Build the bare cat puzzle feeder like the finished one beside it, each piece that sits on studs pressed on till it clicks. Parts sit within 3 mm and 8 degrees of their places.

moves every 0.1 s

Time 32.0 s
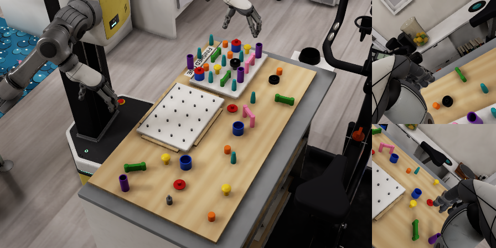C546 R418771540500600500592500461104t509490633i525612635m507613635r489613631e332780562 L540775631500600500408500539104t509510633i525388635m506387635r489387631e521731728

R499499502 L499499502
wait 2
Re499498501 Le501499498
Re498497502 L500500501e502497498
R499500501e497496503 Le502496498
Re497496503 Le502495498
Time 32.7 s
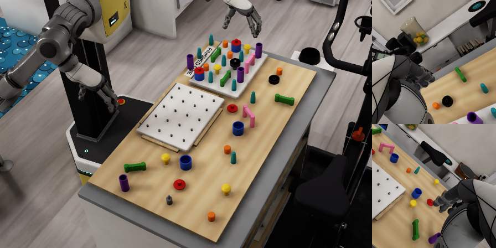C546 R418771540500600500592500461104t509490633i525612635m507613635r489613631e331779563 L540775631500600500408500539104t509510633i525388635m506387635r489387631e521730729

Re497495503 Le502494499
Re497494504 Le502493499
Re496494504 Le502493498
Re496494505 Le502492498
Re496493505 Le503492498
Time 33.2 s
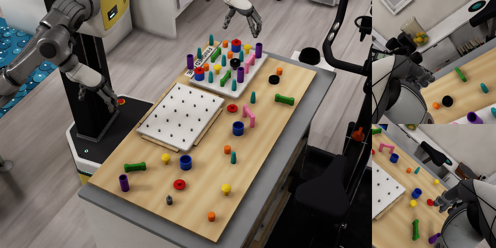C546 R418771540500600500592500461104t509490633i525612635m507613635r489613631e329776566 L540775631500600500408500539104t509510633i525388635m506387635r489387631e523726729

Re496492506 Le503491498
Re496492506 Le503491498
Re496492506 Le502491498
Re497492506 Le502492498
Re497491506 Le502491498
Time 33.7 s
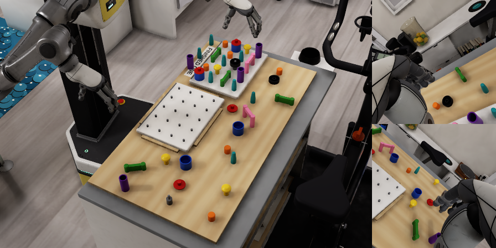C546 R418771540500600500592500461104t509490633i525612635m507613635r489613631e327772569 L540775631500600500408500539104t509510633i525388635m506387635r489387631e524720729

Re497491507 Le502491498
Re497490507 Le502491498
Re497490507 Le502491497
Re497490507 Le501491497
Re498491507 Le501491497
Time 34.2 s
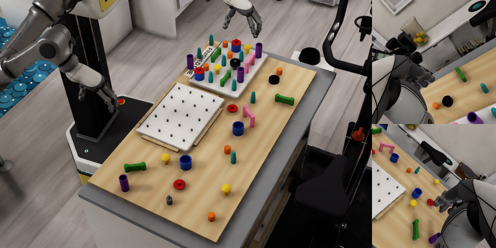C546 R418771540500600500592500461104t509490633i525612635m507613635r489613631e325767573 L540775631500600500408500539104t509510633i525388635m506387635r489387631e525715728

Re498490507 Le501491497
R500498502e498490507 L499499502e501492497
Re499492505 Le501493497
Re499494504 Le500495497
hold
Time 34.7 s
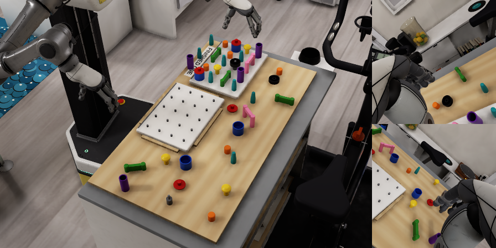C546 R418771540500600500592500461104t509490633i525612635m507613635r489613631e324763577 L540775631500600500408500539104t509510633i525388635m506387635r489387631e525711728

R499498501e500496501 Le500498498
Re501497501 L499498501
hold
hold
hold
L500498502
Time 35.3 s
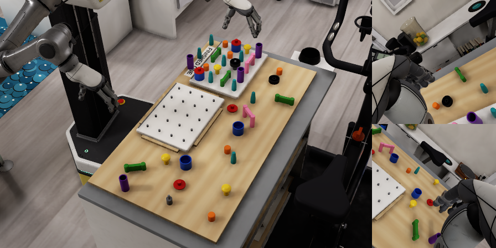C546 R418771540500600500592500461104t509490633i525612635m507613635r489613631e323762578 L540775631500600500408500539104t509510633i525388635m506387635r489387631e525710727

hold
hold
B501496499
B502487496
B503476493
B505466491
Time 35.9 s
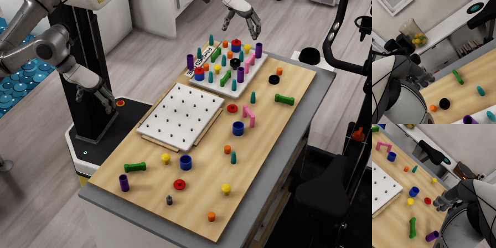C546 R416770536500600500592500460104t509490633i525612635m507613635r489613631e321762574 L538775626500600500408500540104t509510633i525388635m506387635r489387631e524710721

B506457488
B507450486
B507445484
B508441483
B508440482
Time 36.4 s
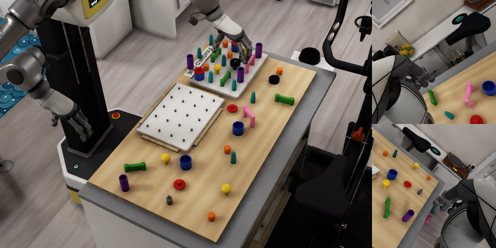C546 R399771508500600500590500456104t509490633i525612635m507613635r489613631e307762552 L526775591500600500410500545104t509510633i525388635m506387635r489387631e518710688

B508440483
B507443484
B507448485
B506456487
B505464489
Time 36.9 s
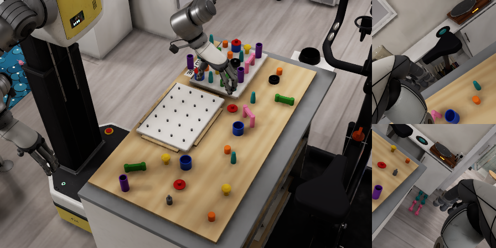C546 R379771479500600501587500451104t509490633i525612635m507613635r489613631e290762529 L511775555500600501413500550104t509510633i525388635m506387635r489387631e509709653

B504473492
B503484495
hold
hold
hold
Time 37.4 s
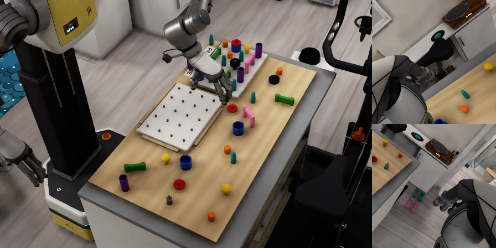C546 R374771472500600500586500449104t509490633i525612635m507613635r489613631e285762523 L507775546500600500414500551104t509510633i525388635m506387635r489387631e506709644

hold
hold
hold
hold
hold
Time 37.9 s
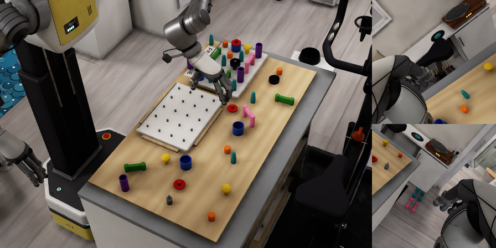C546 R374771472500600501586500449104t509490633i525612635m507613635r489613631e285762523 L507775546500600500414500551104t509510633i525388635m506387635r489387631e506709644

hold
hold
hold
hold
Lr499514501
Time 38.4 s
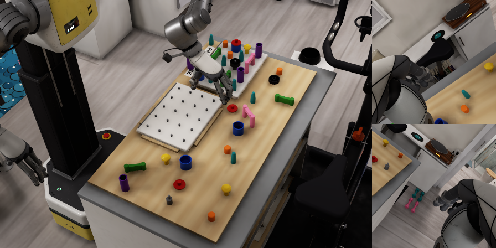C546 R374771472500600500586500449104t509490633i525612635m507613635r489613631e285762523 L507775546500600500414500551104t509510633i525388635m506387635r489387631e506710644

Lr499542493
Li501500500r500565465
Lr501551445
Lr502525454
hold
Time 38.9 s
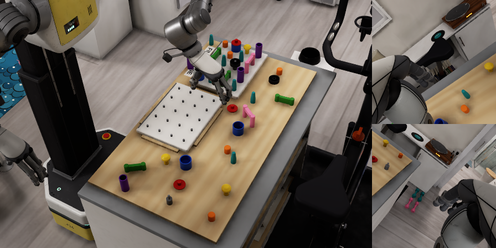C546 R374771472500600500586500449104t509490633i525612635m507613635r489613631e285762523 L507775546500600500414500551104t509510633i526388635m506387635r489457581e506709644

Lr501501493
Lr500499495
Lr500499496
Rr499486501
Rr499458493
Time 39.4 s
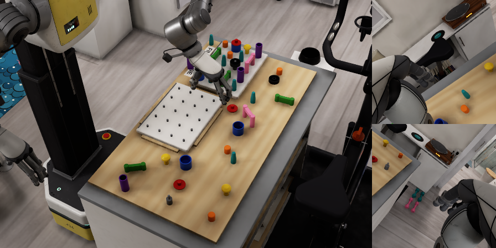C546 R374771472500600500586500449104t509490633i525612635m507613635r488610632e285762523 L507775546500600500414500551104t509510633i526388635m506387635r489456572e506709644

Ri501500500r500435464
Rr501449445
Rr502475454
hold
Rr501499493
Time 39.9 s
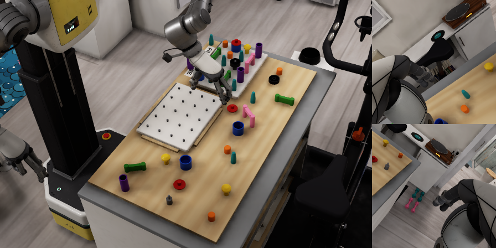C546 R374771472500600500586500449104t509490633i526612635m507613635r489543577e285762523 L507775546500600500414500551104t509510633i526388635m506387635r489456572e506709644

Rt500503501i500499500m500499500r500501495 Lt500497501i500501501m500501500
R507499503t501506501i500495501m500496500 L495499496500502500500t501494501i500505501m500504500
R518499505500499500500t501509500i500492500m500493500 L489499488500505500500t501491501i500508501m500508500
R533499506500498500500t502510500i500491500m500490500 L481499478500510500500t502490500i500509500m500510500
R545498507500497500500t502510500i500490500m500489500 L474499470500514500500t502491499m500511500
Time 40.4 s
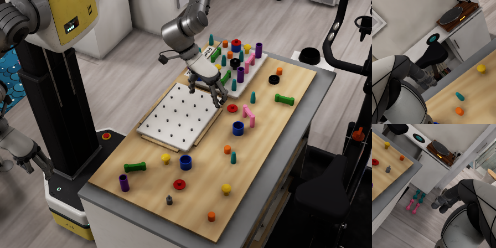C546 R382771473500600501587501450089t510500634i526603635m506605635r489544572e289760518 L503775541500600501418499557088t510500634i526398638m506395635r489456572e504710640

R552498509500496500500t502510500i500490500m500489500 L474502469499515500500t501491500m500510500
R555498510499495499500t502510500i500490500m500489500 L476507473499515500500t501496500i500503499m500511500
R556498511499495499500t502510500i500490500m500489500 L479517478499513500500t501495500i500507499m500505500
R557498511500495499500t502510500i500490500m500489500e544492471 L481529481499510500500i500509500m500504500
R557498511500495499500t502510500i500489500m500489500 L485541485499508500500t501497500i500503500
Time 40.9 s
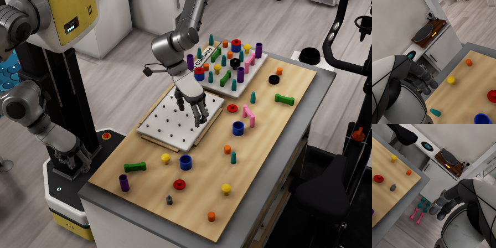C546 R410771477498600500591502458056t513515634i526587636m506588635r489544572e307753501 L490782527500600501434500575068t512491634i526407635m506408635r489456572e499716629

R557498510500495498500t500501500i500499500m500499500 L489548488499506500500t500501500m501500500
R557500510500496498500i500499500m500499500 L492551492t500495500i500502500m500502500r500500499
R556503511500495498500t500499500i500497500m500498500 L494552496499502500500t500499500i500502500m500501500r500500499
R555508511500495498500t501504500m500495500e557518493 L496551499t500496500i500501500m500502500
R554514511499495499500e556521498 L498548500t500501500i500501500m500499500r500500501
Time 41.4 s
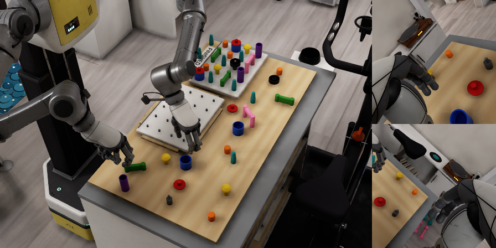C546 R440773480499600501594501466046t513518634i526580636m506581635r489544572e334754491 L486809522500600500440500580062t512488634i526409636m507410635r489456571e494731624

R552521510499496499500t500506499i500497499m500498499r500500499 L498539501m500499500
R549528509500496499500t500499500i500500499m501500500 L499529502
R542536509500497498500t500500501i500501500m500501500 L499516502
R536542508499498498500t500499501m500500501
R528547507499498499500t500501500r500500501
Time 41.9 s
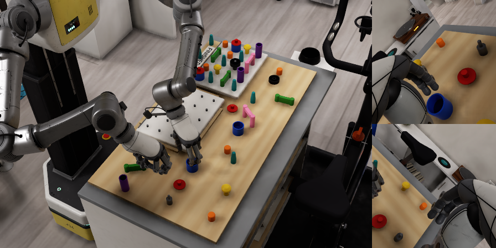C546 R464789483499600500596501471043t514521634i526580635m507580635r489544571e356766494 L486822522500600500439500580063t512488634i525410636m507409635r489456572e491739622

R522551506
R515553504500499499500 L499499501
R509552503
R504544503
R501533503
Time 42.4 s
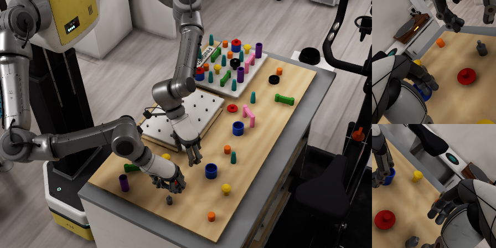C546 R472815484500600501596501473042t514522634i526580635m507579636r489544572e361778501 L486822522500600500439500580063t512488634i525410636m507409635r489456572e491740622

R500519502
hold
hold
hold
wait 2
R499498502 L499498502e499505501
